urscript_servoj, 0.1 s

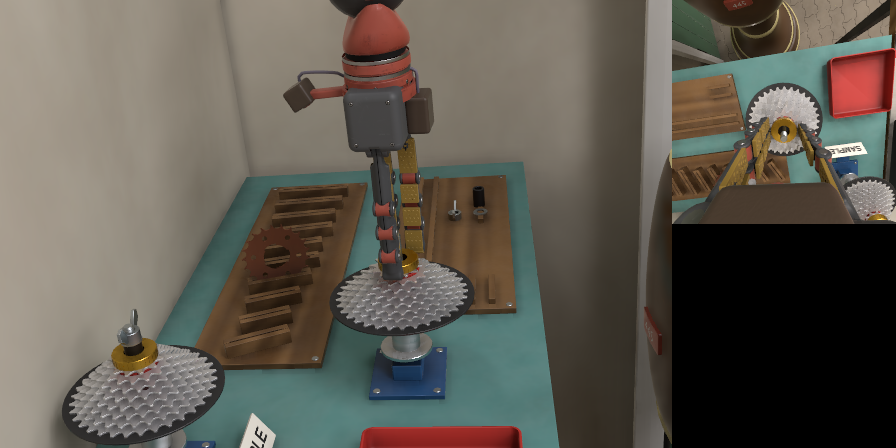R joints -5 -9 54 97 0 39 -163, 471 41 150, -1 0 -100, 20 98 0, 46. Torso joints 253. Base. Camera 445 867 577, 9 -90 -43, -99 -4 -12
servoj([-0.0915, -0.1615, 0.9389, 1.6906, 0.0000, 0.6788, -2.8535])
rq_move(166)
set_torso([0.253])
set_base([0.000, 0.000, 0.0000])

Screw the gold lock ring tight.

servoj([-0.0917, -0.1625, 0.9334, 1.6905, 0.0001, 0.6866, -2.7532])
